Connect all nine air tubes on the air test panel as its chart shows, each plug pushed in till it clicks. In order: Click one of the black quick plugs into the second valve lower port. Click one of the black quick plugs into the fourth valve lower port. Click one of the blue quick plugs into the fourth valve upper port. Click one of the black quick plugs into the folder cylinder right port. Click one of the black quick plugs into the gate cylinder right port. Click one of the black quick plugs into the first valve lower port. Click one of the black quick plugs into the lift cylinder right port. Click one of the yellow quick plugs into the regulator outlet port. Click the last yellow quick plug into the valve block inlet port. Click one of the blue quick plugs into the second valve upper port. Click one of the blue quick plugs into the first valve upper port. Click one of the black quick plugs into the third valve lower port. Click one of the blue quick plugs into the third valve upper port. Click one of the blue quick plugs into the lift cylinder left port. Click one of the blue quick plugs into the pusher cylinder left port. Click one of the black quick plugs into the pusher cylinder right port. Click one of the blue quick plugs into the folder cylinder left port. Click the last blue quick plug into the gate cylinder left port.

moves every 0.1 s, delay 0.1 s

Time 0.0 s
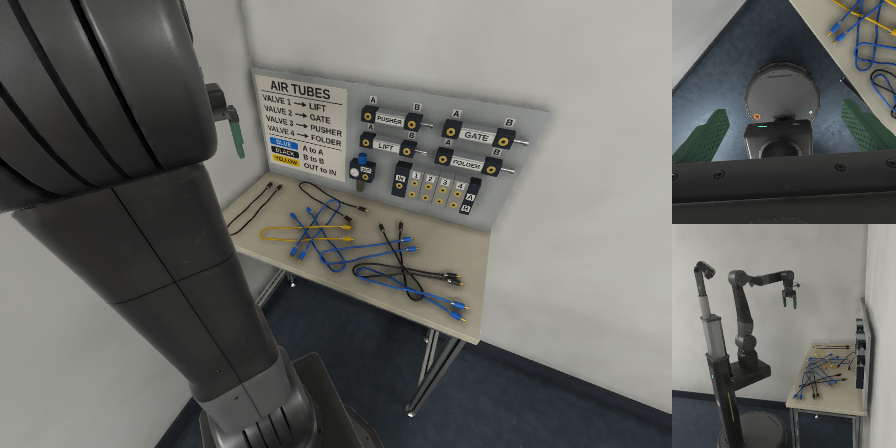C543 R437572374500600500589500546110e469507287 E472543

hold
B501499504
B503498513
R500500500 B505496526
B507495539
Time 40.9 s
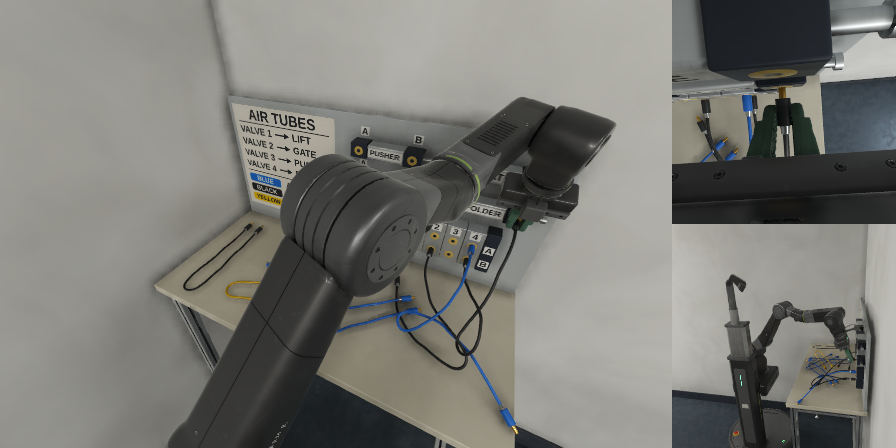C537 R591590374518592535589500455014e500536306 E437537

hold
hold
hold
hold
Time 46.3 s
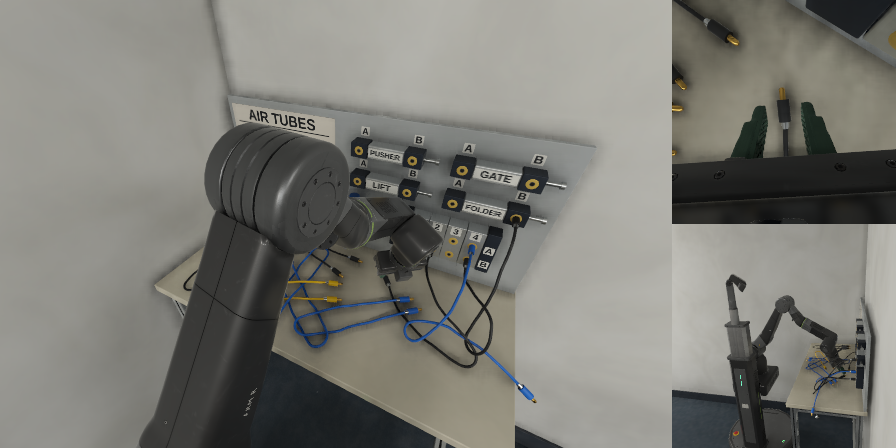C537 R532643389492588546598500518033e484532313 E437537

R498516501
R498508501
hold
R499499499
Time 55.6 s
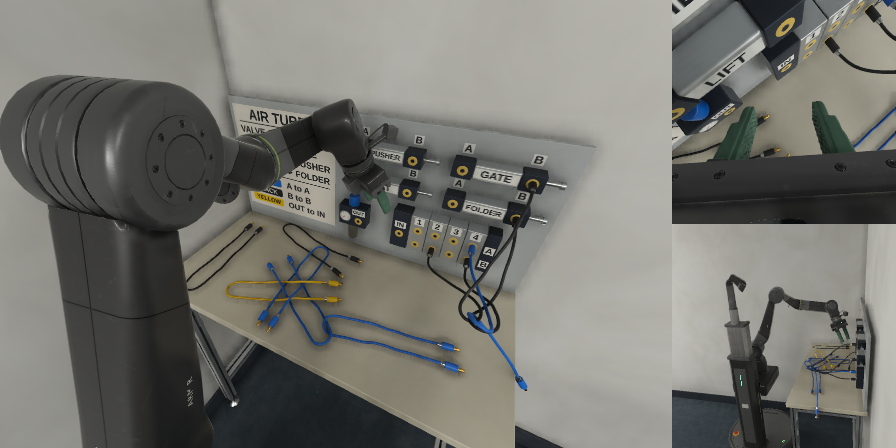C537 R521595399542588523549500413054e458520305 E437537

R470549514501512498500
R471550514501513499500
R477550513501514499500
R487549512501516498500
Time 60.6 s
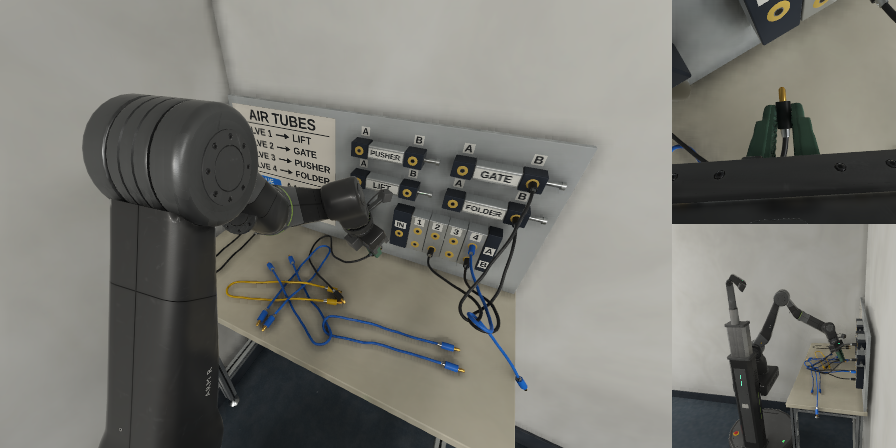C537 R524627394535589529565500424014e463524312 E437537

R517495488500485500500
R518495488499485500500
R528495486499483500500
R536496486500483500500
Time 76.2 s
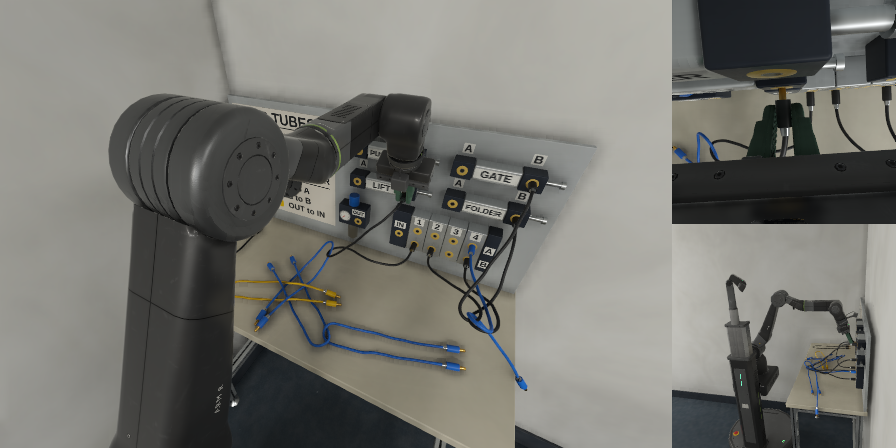C537 R538591401518592536590500456014e471524307 E437537

R506499513
R505499512
hold
hold
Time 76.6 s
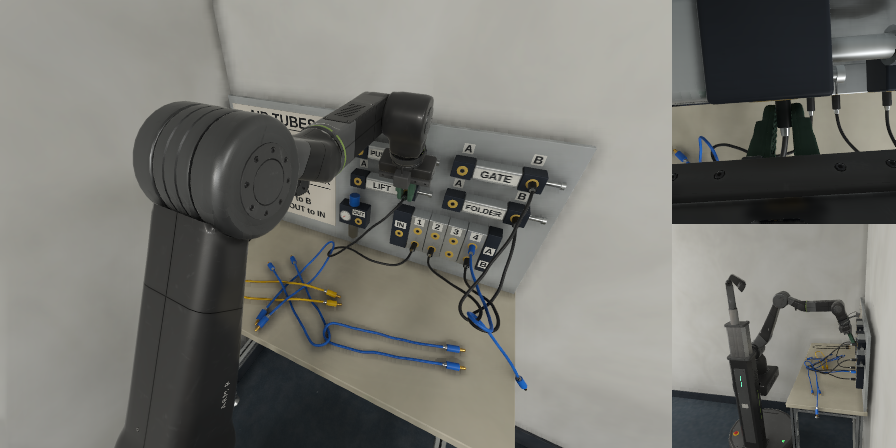C537 R539591404517592535590500456014e473526311 E437537

hold
R500499501
R498499497
R498499496
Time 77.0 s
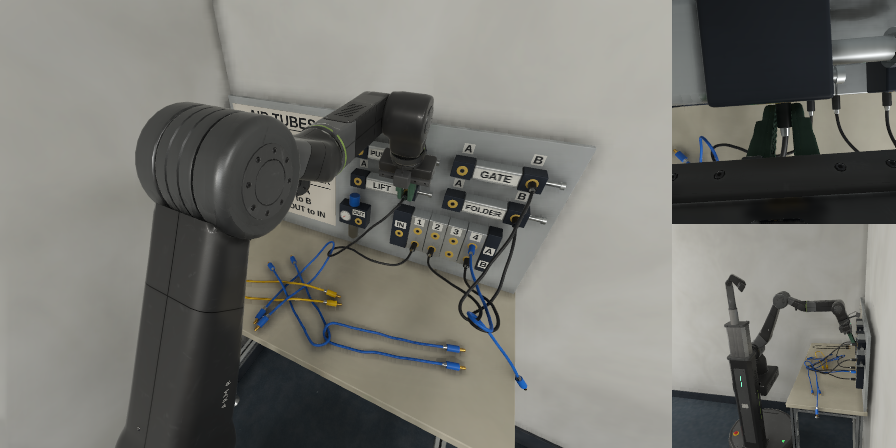C537 R539591404517592535590500456014e473526311 E437537

hold
hold
R498499497500500500519
hold
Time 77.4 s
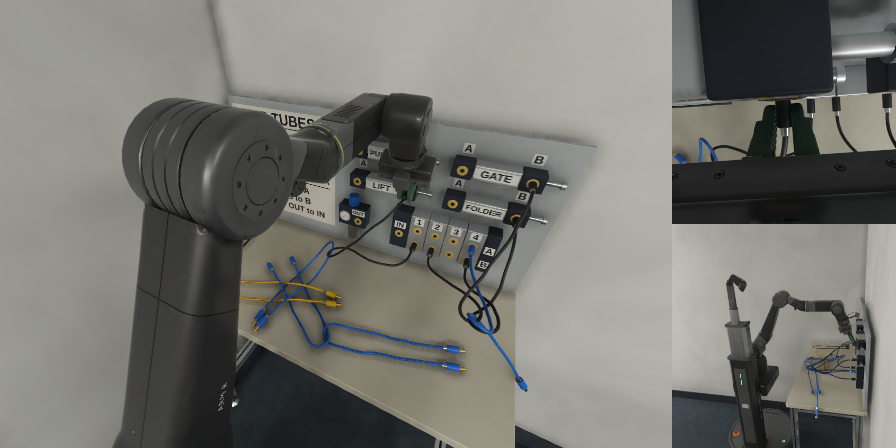C537 R539591403518591537590500456014e472525309 E437537

hold
hold
hold
hold
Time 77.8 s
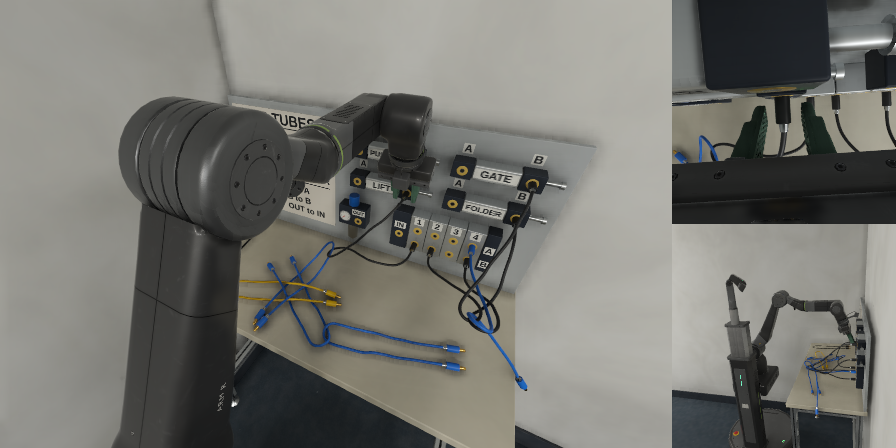C537 R539591403518591537590500456033e471524309 E437537

R497493496
R493483488
R485473479499502500500
R474469472499505501500
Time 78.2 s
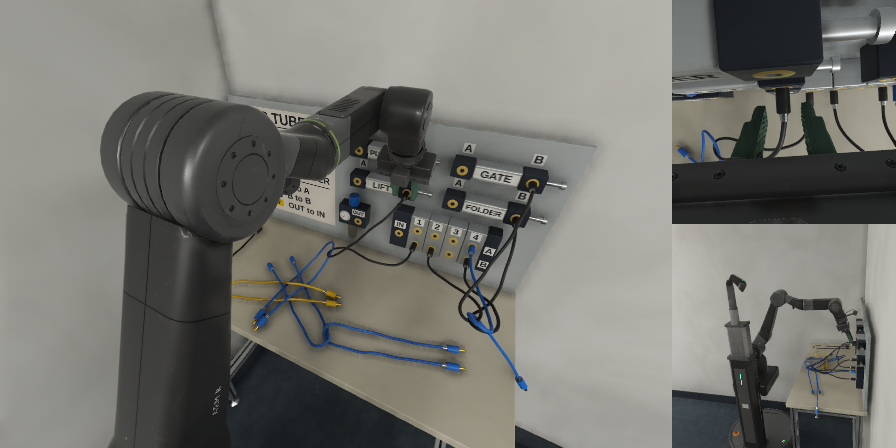C537 R537586400518591537590500455033e470523306 E437537

R462480472498511501500
R453500477497519502500
R450519483496524503500
R453532486496526503500
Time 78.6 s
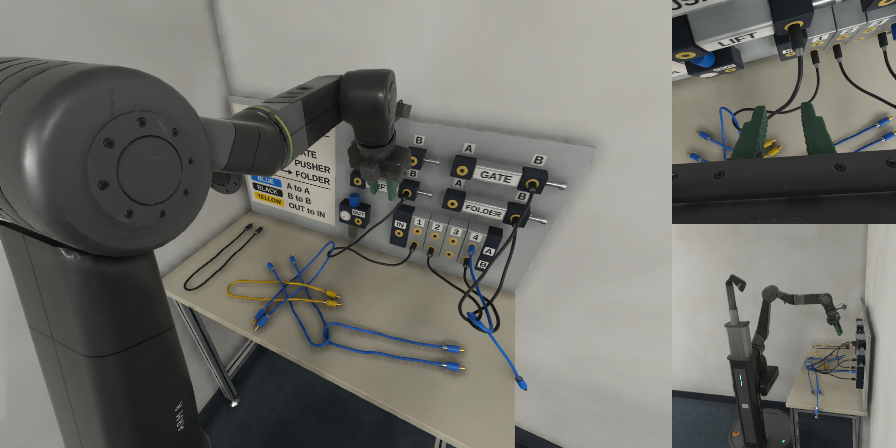C537 R521581389523593530578501438033e460516295 E437537

R458539487496527504500
R463544488496528505500
R466547489497529505500
R468549490498529505500
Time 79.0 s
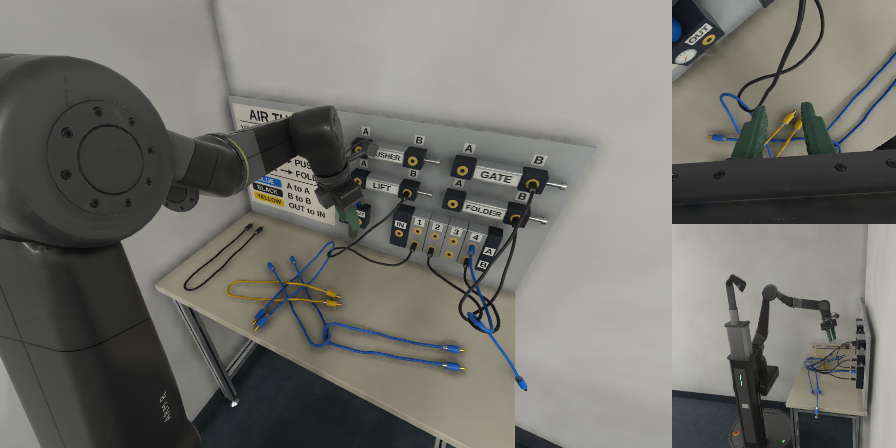C537 R503599384526596514547500412033e454515294 E437537

R469549490498528506500
R472550491499528506500
R478549493500527505500
R486547495500526505500
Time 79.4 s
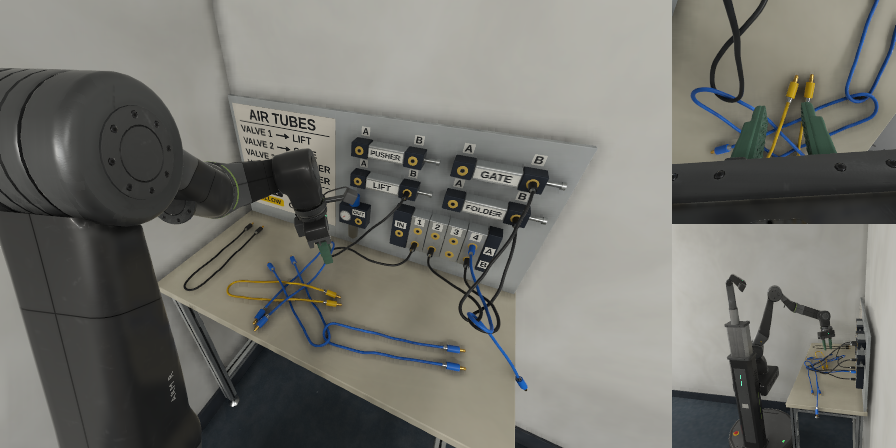C537 R491621380522598501506500400033e452518302 E437537

R493540497500522505500
R497531498501517504500
R498519498501511502500
R499508499
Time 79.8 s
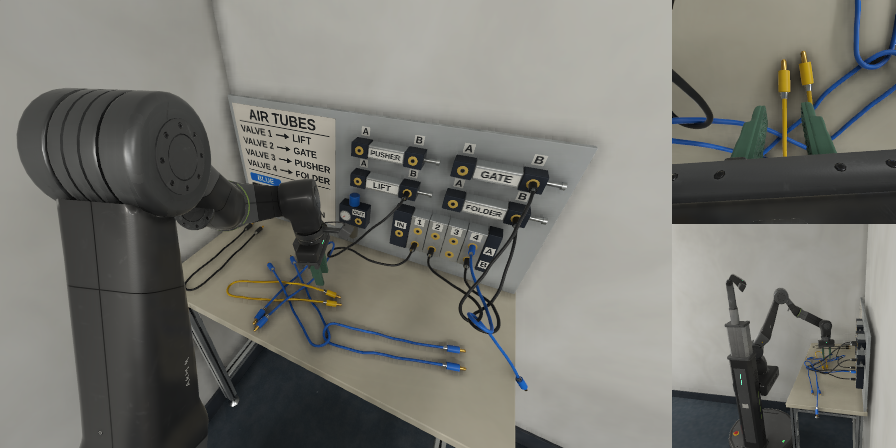C537 R488637379516599496477500403033e453523312 E437537

hold
R500499499
hold
hold
hold
R500499499
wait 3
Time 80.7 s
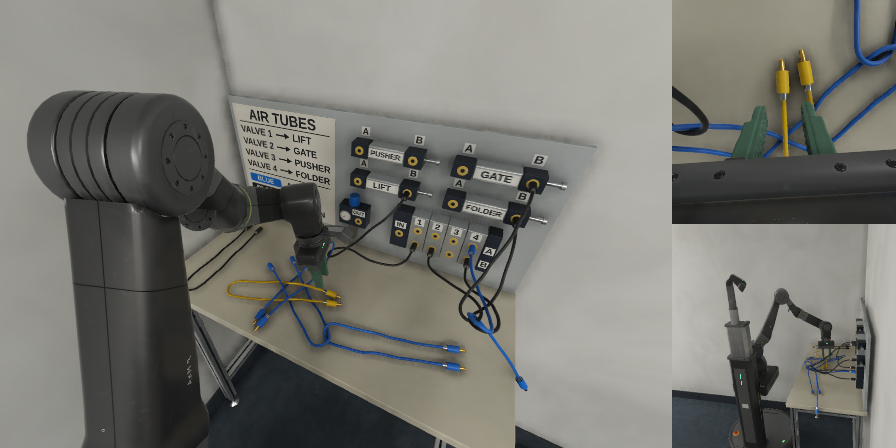C537 R488638379515599496475500403033e453524313 E437537

R501504500500501500491
R502509500500502499500
R503515500500502499500
R503518500500502499500
R503519500
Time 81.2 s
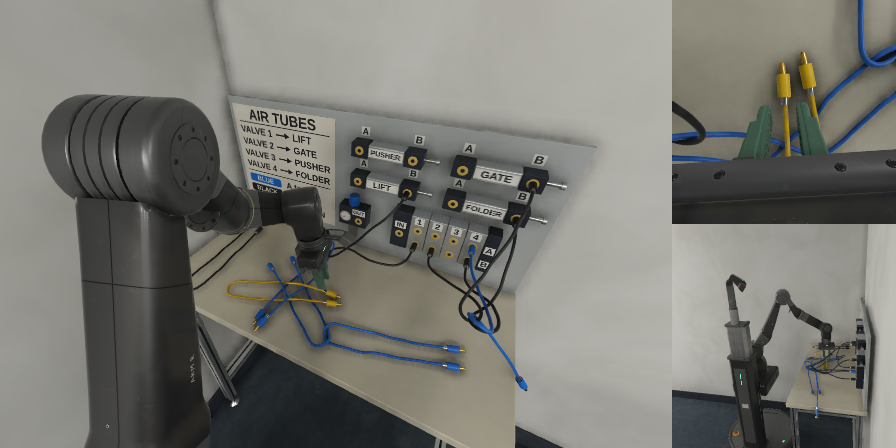C537 R489642380516599495473500404024e454525316 E437537

R503517500
R502514499
R501509499500500500500
R500504499
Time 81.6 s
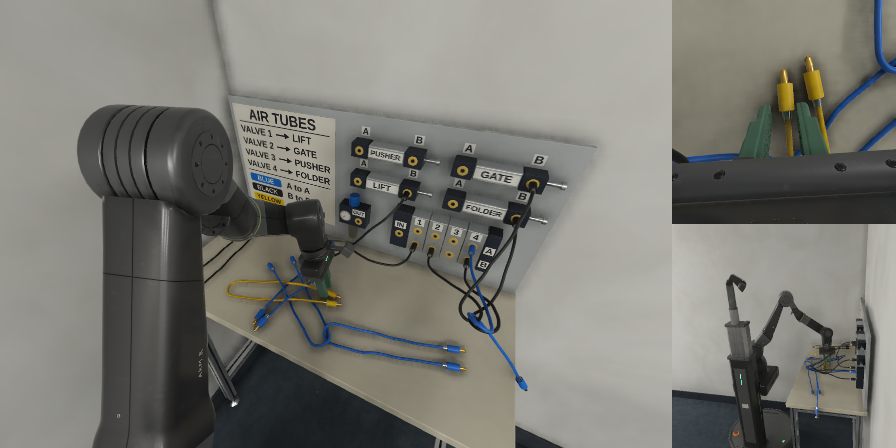C537 R491649380516599495472500404024e455528320 E437537

R499501499
R499500499
hold
hold
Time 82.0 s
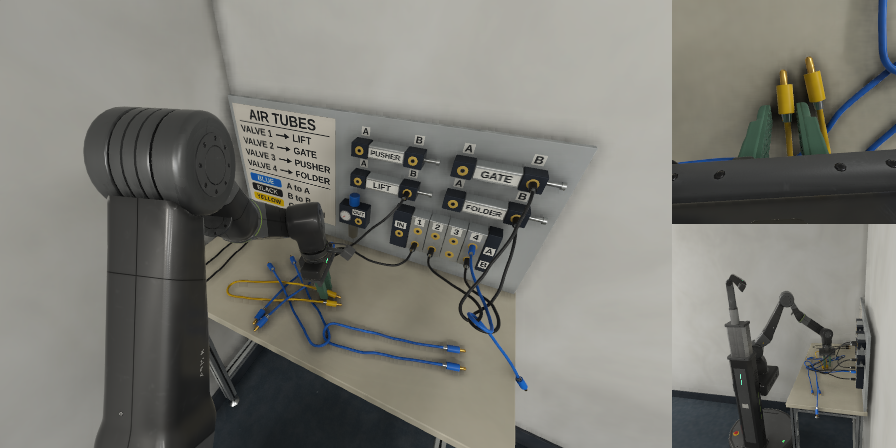C537 R491651380516599495472500404024e455529321 E437537

R502499498
R505498496
R507498496
R506498497
R503499498
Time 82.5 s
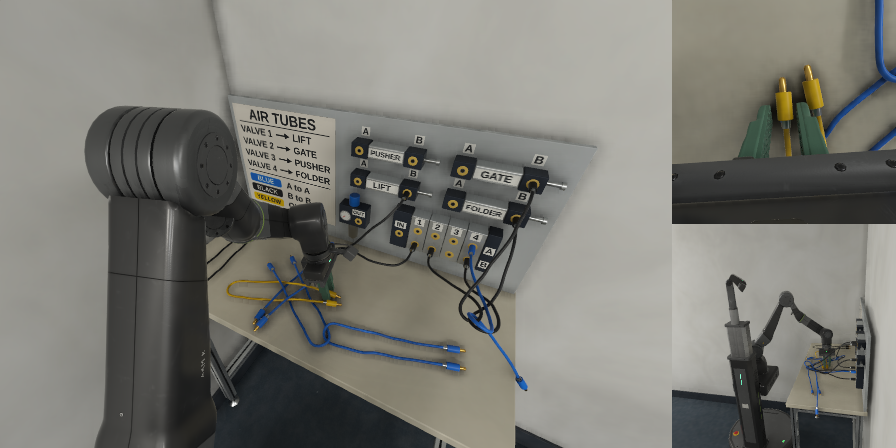C537 R493650379516599495472500404024e456529321 E437537

hold
hold
hold
R499499499500500500477
hold
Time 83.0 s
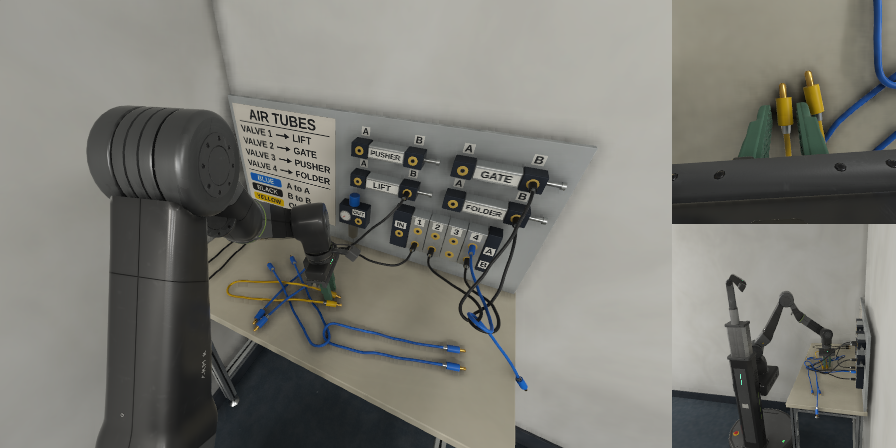C537 R493650378516599495472500404024e456528320 E437537

hold
hold
hold
hold
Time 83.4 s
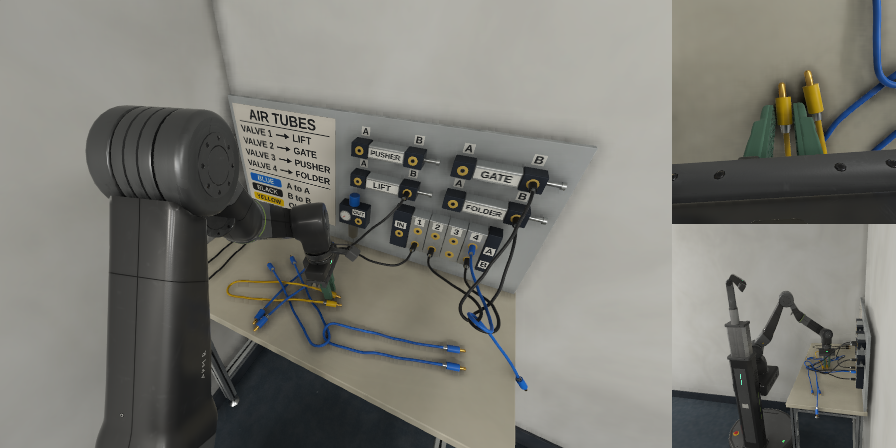C537 R493650378516599495472500404014e456528320 E437537

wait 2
R500487500500499500500
R499473500500496499500
R495458502500488498500
R492450505499480497500
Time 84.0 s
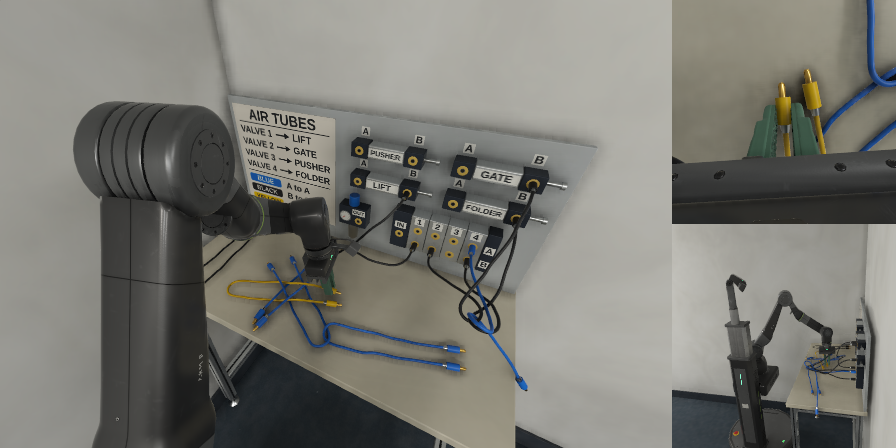C537 R493645378517598495474500403013e456526317 E437537

R491448508500475496500
R493452509500473495500
R497461510500471495500
R502472512501471495500
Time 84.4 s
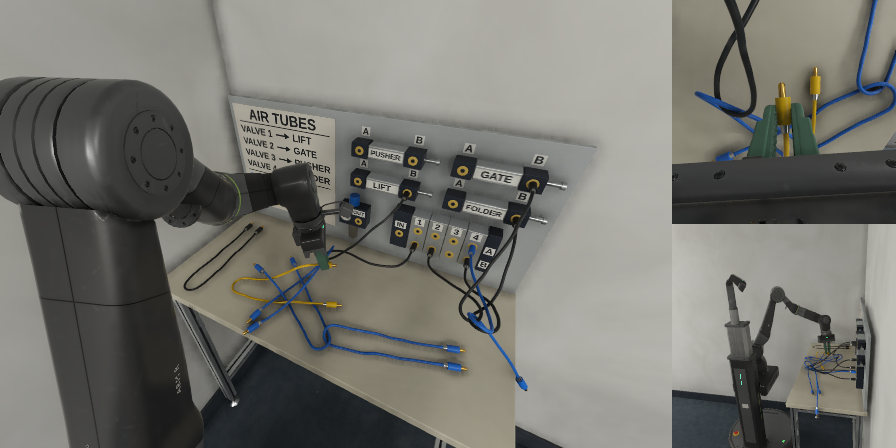C537 R490623382523597502509500400013e451519305 E437537

R509485514502471495500
R513494515502471496500
R514499516503471496500
R514501517503470496500
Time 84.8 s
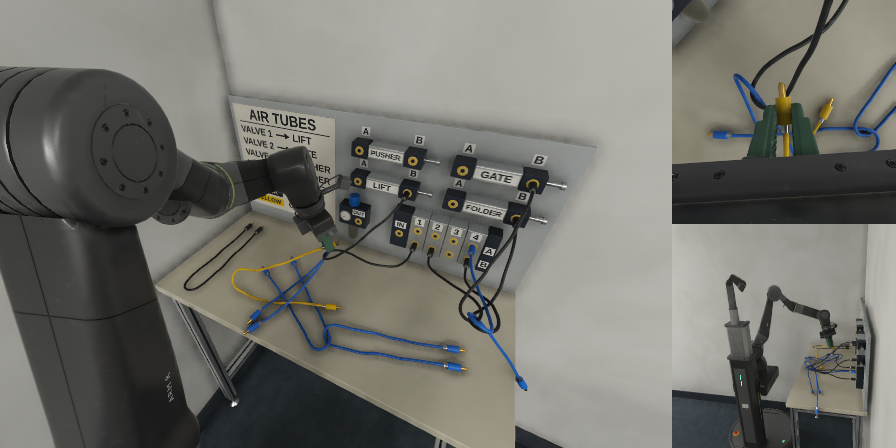C537 R493616388526595515550500413013e451518302 E437537

R515502516504470496500
R515503518504472497500
R517507525503478498500
R519511532502485498500
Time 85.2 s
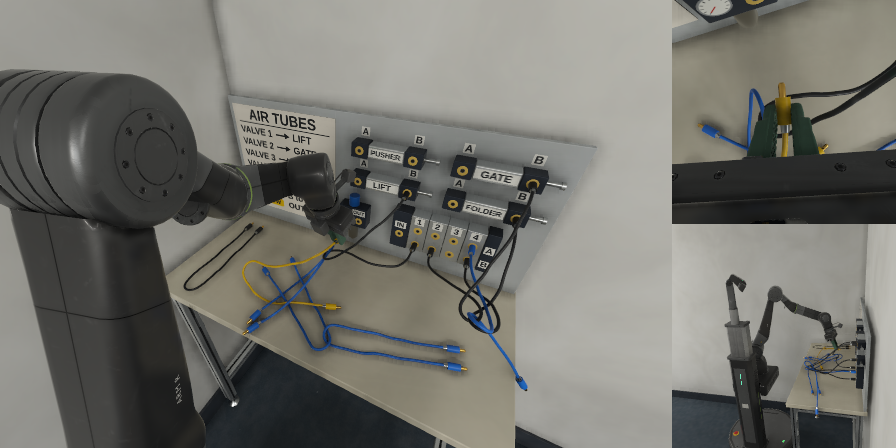C537 R500617396521593530582500443013e455519303 E437537

R516512530501492499500
R511509521
R505504511
hold
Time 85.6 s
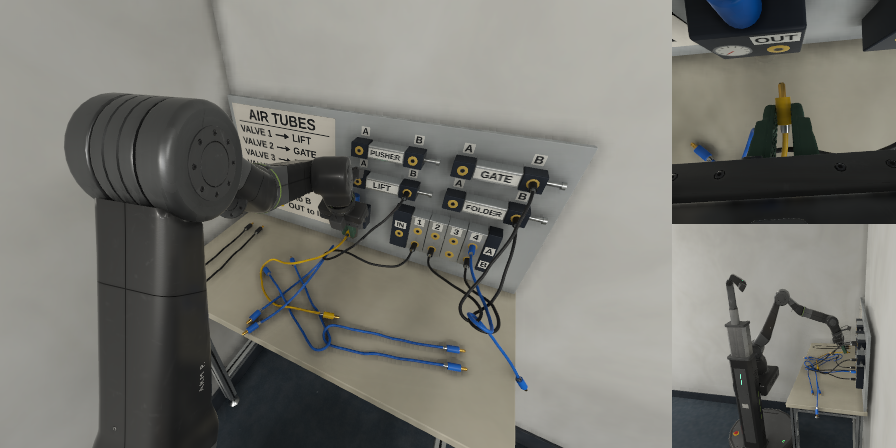C537 R507622407518592534589500455013e460525314 E437537

hold
hold
hold
hold
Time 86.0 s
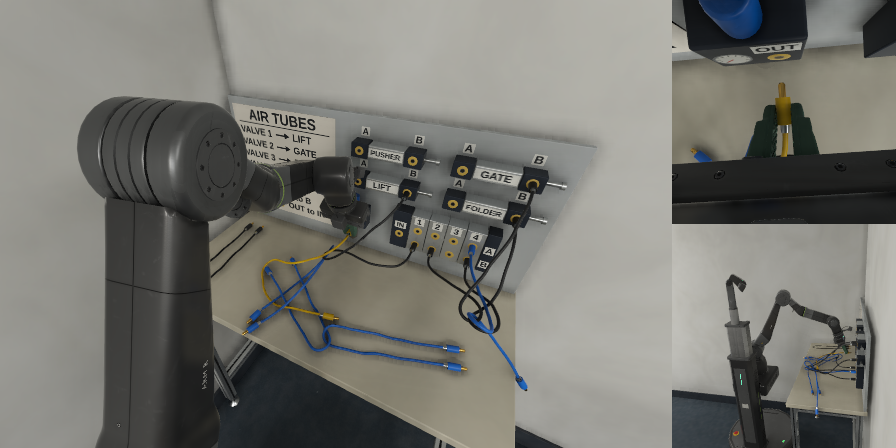C537 R507622409518592535589500455013e460525315 E437537

hold
hold
hold
hold
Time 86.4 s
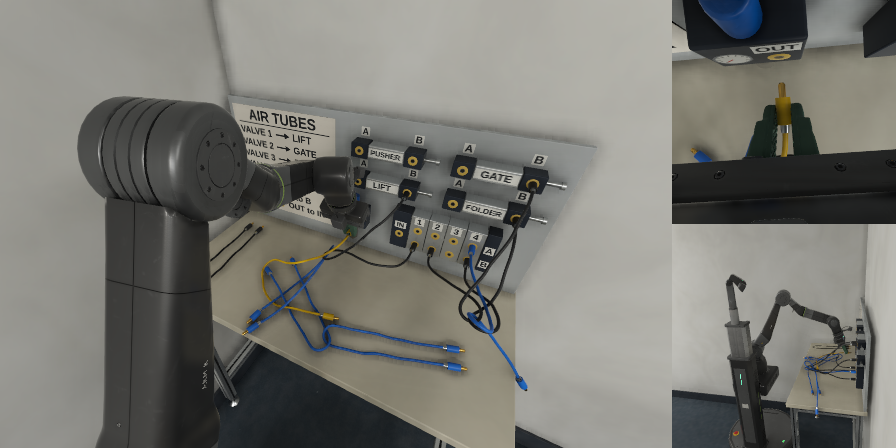C537 R507622409518592535589500455013e460525315 E437537

hold
hold
hold
R503499505501499500500
R505499511
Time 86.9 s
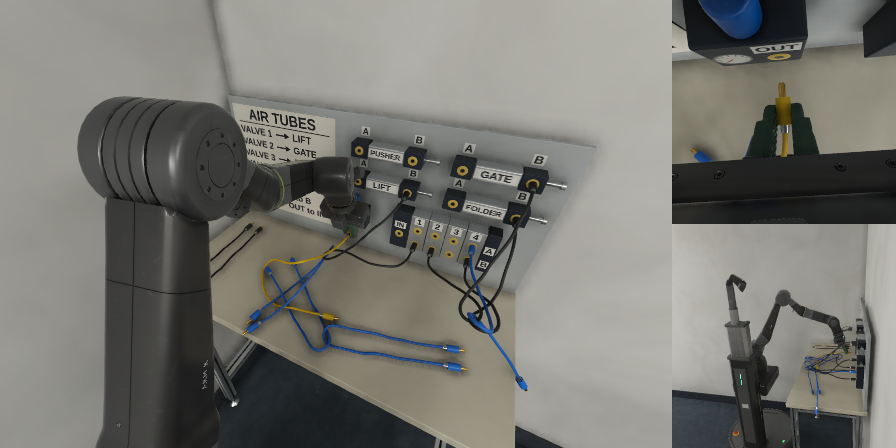C537 R507622409518592534589500455013e460525315 E437537

R506500512
R505500510
R504499509
R504498509
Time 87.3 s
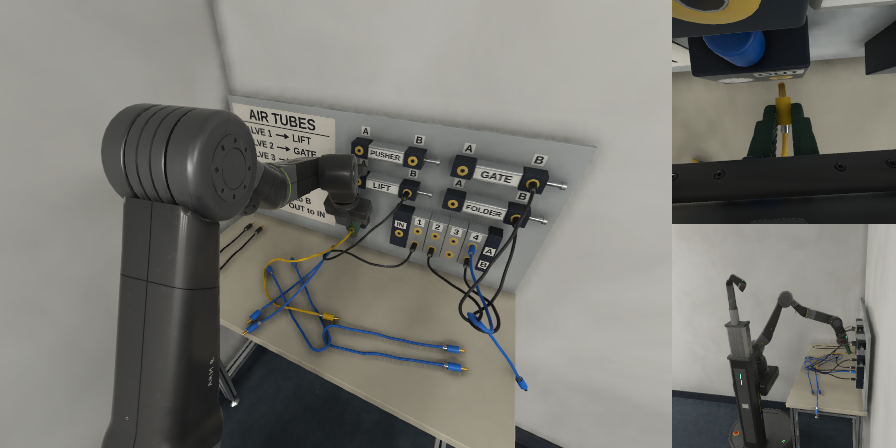C537 R509622413517592535590500456013e462528318 E437537

R505499511
R507499513
R505499511
hold
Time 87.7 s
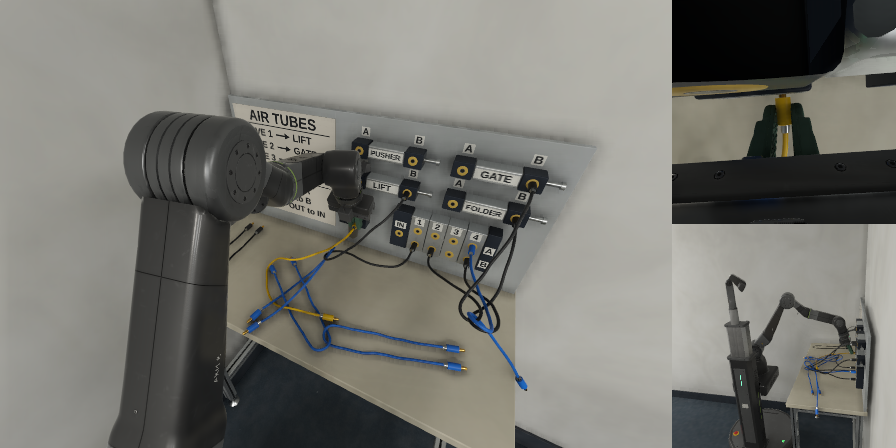C537 R511622417517593534589500455013e463531322 E437537

hold
R500499501
R498499498
R498499497
